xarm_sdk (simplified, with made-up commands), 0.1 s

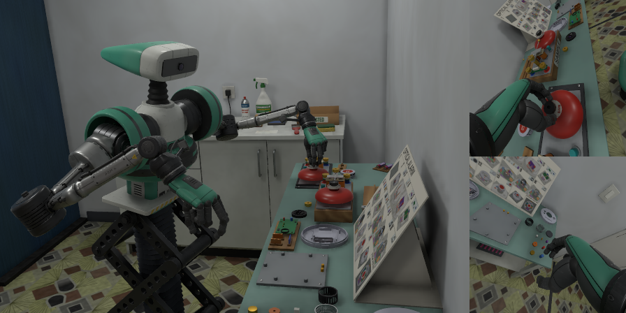R 429 -362 193, 0 0 -100, 100 9 0, 49, tips 15 14 124, 24 79 125, 6 79 125, -10 40 66, -21 39 60. L 356 542 81, 0 0 -100, -73 69 1, 28, tips 15 -26 124, 24 -70 126, 6 -68 125, -10 -43 56, -22 -42 51. Base. Camera 995 -1192 648, -48 83 -28, 88 48 -7
right.set_servo_cartesian([429.3, -361.8, 192.9, 180.0, 0.0, 95.1])
right.set_gripper_position(437)
right.move_thumb(15.3, 14.3, 124.0)
right.move_index(24.1, 78.6, 125.1)
right.move_middle(6.2, 78.7, 124.7)
right.move_ring(-9.9, 40.0, 65.9)
right.move_little(-21.0, 39.3, 59.8)
left.set_servo_cartesian([355.6, 542.3, 80.9, 179.7, 0.1, -133.5])
left.set_gripper_position(245)
left.move_thumb(14.8, -26.1, 124.3)
left.move_index(23.9, -69.7, 125.5)
left.move_middle(5.7, -67.8, 124.7)
left.move_ring(-9.9, -42.8, 55.8)
left.move_little(-22.1, -41.9, 51.1)
base.move(0.0, 0.0, 0.0)

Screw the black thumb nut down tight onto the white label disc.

right.set_servo_cartesian([429.6, -362.5, 192.3, 180.0, -0.1, 95.1])
right.set_gripper_position(441)
right.move_thumb(15.4, 14.0, 123.9)
right.move_index(24.1, 78.6, 125.0)
right.move_middle(6.2, 78.6, 124.6)
right.move_little(-21.5, 39.3, 59.1)
left.set_servo_cartesian([356.0, 542.1, 82.6, 179.7, 0.1, -102.0])
left.set_gripper_position(274)
left.move_thumb(15.5, -24.3, 124.3)
left.move_index(23.9, -71.3, 125.6)
left.move_middle(5.7, -68.9, 124.7)
left.move_ring(-9.9, -42.9, 55.4)
left.move_little(-21.7, -41.9, 51.1)
base.move(0.1, 0.0, 0.0)
